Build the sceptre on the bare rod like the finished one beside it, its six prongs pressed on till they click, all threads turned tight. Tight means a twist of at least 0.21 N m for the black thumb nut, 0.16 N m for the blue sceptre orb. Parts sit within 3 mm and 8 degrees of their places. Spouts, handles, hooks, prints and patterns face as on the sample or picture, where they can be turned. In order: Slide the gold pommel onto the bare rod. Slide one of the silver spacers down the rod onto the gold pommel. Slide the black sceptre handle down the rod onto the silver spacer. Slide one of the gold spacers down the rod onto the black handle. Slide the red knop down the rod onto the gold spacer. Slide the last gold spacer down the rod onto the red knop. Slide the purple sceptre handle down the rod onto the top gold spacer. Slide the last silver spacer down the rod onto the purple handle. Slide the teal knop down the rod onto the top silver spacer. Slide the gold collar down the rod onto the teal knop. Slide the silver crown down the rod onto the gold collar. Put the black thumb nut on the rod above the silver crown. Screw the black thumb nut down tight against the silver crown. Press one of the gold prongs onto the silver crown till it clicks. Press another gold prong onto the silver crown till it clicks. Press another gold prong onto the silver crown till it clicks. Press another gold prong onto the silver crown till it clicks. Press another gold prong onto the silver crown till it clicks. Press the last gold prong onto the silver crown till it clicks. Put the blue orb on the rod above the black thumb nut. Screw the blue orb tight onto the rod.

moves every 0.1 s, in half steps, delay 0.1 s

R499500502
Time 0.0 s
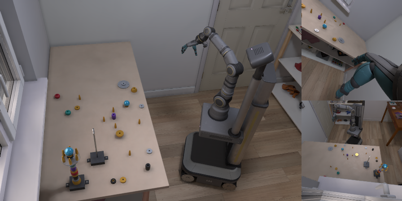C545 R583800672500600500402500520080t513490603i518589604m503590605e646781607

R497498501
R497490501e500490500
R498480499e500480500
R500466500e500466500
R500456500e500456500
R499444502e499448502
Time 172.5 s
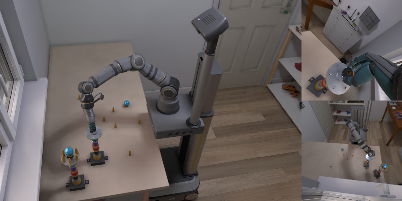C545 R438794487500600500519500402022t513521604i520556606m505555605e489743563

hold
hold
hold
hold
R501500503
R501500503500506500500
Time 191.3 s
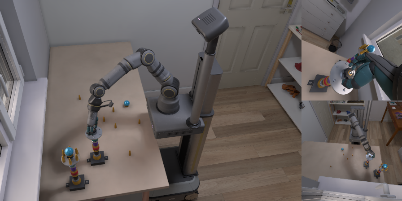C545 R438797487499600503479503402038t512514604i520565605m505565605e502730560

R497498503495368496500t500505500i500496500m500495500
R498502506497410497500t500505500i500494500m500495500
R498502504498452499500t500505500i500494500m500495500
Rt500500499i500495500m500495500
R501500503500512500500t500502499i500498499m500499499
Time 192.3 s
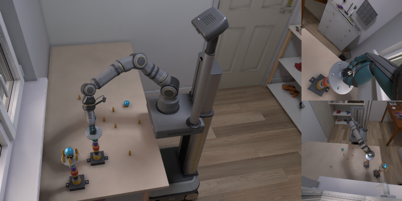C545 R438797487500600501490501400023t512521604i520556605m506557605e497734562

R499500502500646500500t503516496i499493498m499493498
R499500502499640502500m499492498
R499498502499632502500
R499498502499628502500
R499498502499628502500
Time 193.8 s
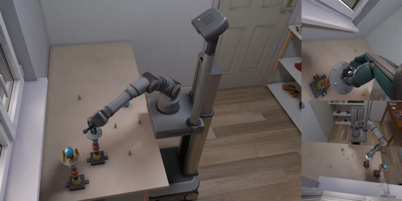C545 R438797487500600500456500590026t512519604i520557605m505558605e507742521

Rt501498500i500503500m500502500
Rt501497500i500504500m500503500
R499498502t500494500i500506500m500506500
Rt500496500
Rt500497500
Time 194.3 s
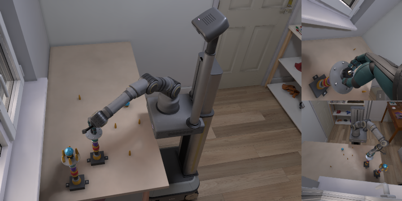C545 R438797487500600500457500590037t512514604i520564605m505564605e507742521

hold
R499500502500476500500e508478518
R499500502500434500500
R499498502500392500500
R501498503500366500500
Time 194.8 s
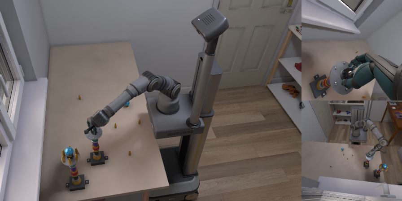C545 R437797487500600500442500582039t512514604i520565605m505565605e508740522

R501498503500354500500
R502500501500352500500
R501498503500354500500
R502498501498360499500
R501498503498366499500
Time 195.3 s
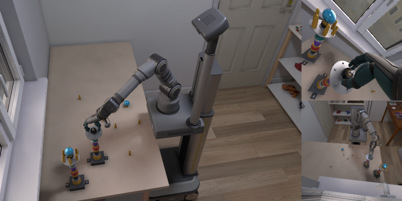C545 R438797487501600501400501499039t512513604i520565605m505565605e517725539

R497498503497372501500
R495498502497374501500
R493498501497370501500
R494496500496362500500
R496492500494356498500e383572573
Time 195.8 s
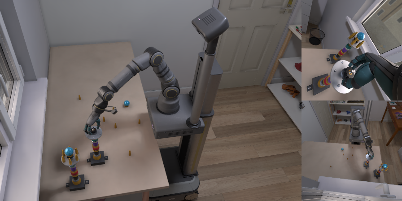C545 R438798487500600503444503417039t512513604i520565605m505565605e509726555

R496490500493352497500t500503500i500499500m500498500e376594552
R497490501494352498500t500506500i500496500m500495500
R497496503494354498500m500495500
R498500506496388498500t500505500i500496500m500495500
R498504506499430497500t500499500i500496500m500495500
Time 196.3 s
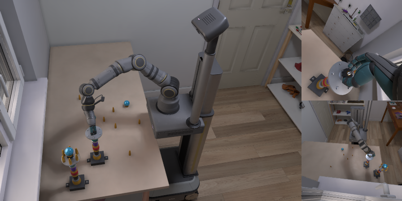C545 R438797487499600500535501407029t513518605i520561605m505560605e487744559

R500502504i500496500m501495500
R501500503501494498500i500496500
R499498502501534498500t500501500i499500500m500499499
R499498502500580500500t501507499i499499500m500497499
R499498502500618500500t501513498i499496499m500494498
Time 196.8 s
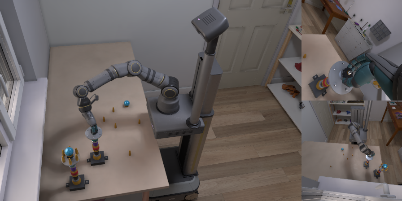C545 R438797487500600501535501406026t513519604i520558605m505557605e487745558

R501500503500640500500t501516496i499493498m500492497
R503502503500648500500i500493498
R501502503500650500500t503516496i500492498m499492497
R501500503499644502500t504516496
R501500503497638501500
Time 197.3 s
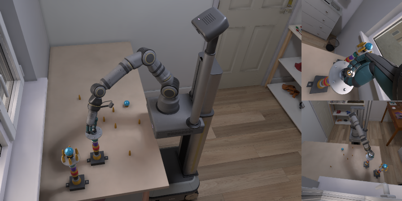C545 R438797487501600502445502417022t510521604i520556605m505555605e508726556

R502498501497632501500t505515496
R502498501497630501500
R502498501498630504500
R500498500500638504500
R500498500500644504500
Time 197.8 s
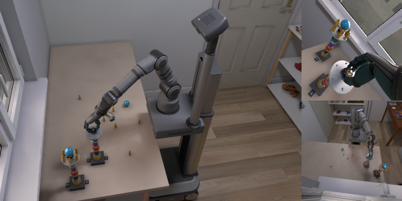C545 R438797488502600500401502489022t511522604i521557605m505556605e518723542

R498498499502648505500
R499498497503650503500
R499498497503652503500t505515496i498492498
R499498497501642503500t504511498i499495499m500495499
R501498498501602503500t501504500i500499500m500499500
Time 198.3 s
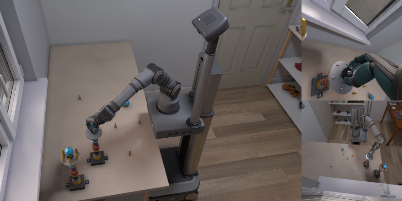C545 R438797488501600499429501570022t511521604i520556605m505555605e513732528

Rt501500500i501501500m500501500
Rt501499500i500502500
Rt501498500i500502500m500501499
Rt501498500i500503500m500502499
Rt501494500i500506500m500507500
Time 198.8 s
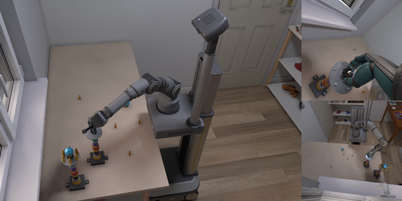C545 R438797487500600500457500590027t511518604i520559605m505558605e507742520

Rt501495500m500508500
Rm500506500
R499500502500496500500t501499500m500502500
R498500504500460500500
R497498503500416500500
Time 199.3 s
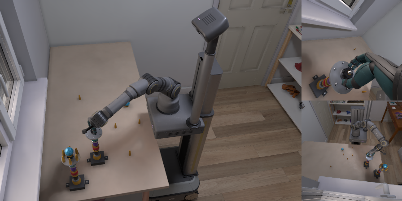C545 R438797487500600500456500590038t512514604i521564605m505565605e507742520

R499498502500378500500
R501498503500360500500
R504500502500354500500
R502500501500352500500
R502498501500356500500
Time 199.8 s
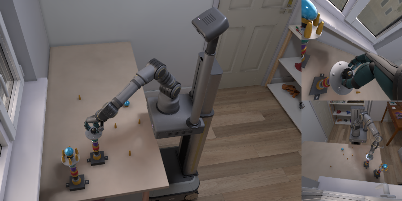C545 R438797487501600500402501521038t512514604i520564605m505565605e517726536

R501498503498362499500
R499498502498368499500
R497498503497374501500
R495498502497374501500e435518577
R495496502497368501500
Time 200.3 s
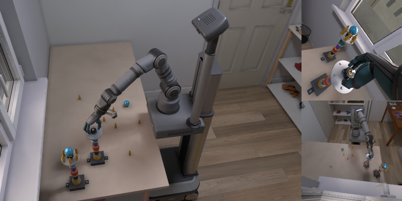C545 R439798487501600502423502437038t512514604i520564605m505565605e515723550

R494494500496360500500
R494490500494354498500
R496490500493350497500t500504500i500496500m500496500
R497492503495350496500t500506500i500495500m500495500
R496498505495364496500
